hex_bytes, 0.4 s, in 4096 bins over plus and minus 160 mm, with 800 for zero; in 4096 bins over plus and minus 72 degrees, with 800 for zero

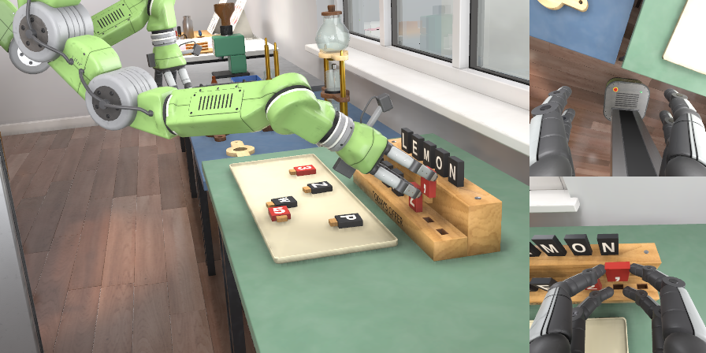R 223 353 1025, 80 59 13, 17 -1 -99, 32, tips 18 -24 146, 18 24 147, -18 15 144, -18 -14 144. L -241 313 1597, 7 100 -2, 45 -5 -89, 126, tips 18 74 147, 18 -74 147, -18 -74 147, -18 74 147. Base. Camera 460, -2 31 95, 100 8 0

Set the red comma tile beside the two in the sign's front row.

6E78008DA800800800DE9800800800800800800800800800800800800800800800800800800000800800800800800800800800800800800800800800800
